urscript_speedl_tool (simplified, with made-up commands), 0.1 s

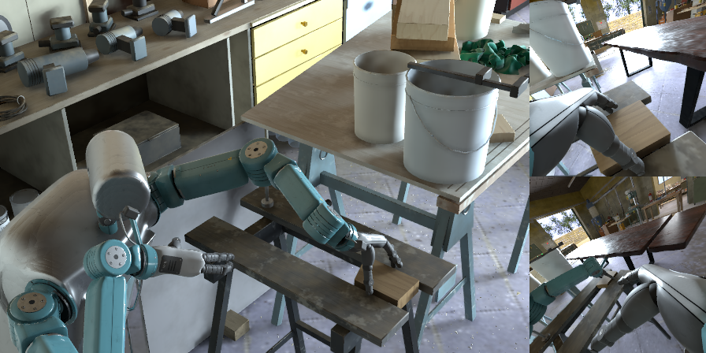R -158 890 1169, 28 43 86, 92 15 -37, 96, tips 15 -12 123, 21 106 124, 4 106 125. L 232 1080 1303, 31 92 -23, -65 3 -76, 96, tips 15 11 124, 21 -106 124, 4 -105 126. Camera 1899, -2 52 85, 100 4 0

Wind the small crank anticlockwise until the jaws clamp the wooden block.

right: speedl(in_tool([0.000, 0.000, 0.000, 0.00, 0.00, 0.00]), a=5)
right: rq_move(0)
right: set_thumb([0.000, 0.000, 0.000])
right: set_index([0.000, 0.000, 0.000])
right: set_middle([0.000, 0.000, 0.000])
left: speedl(in_tool([0.006, 0.000, -0.013, 0.00, 0.00, 0.00]), a=5)
left: rq_move(0)
left: set_thumb([0.000, 0.000, 0.000])
left: set_index([0.000, 0.000, 0.000])
left: set_middle([0.000, 0.000, 0.000])
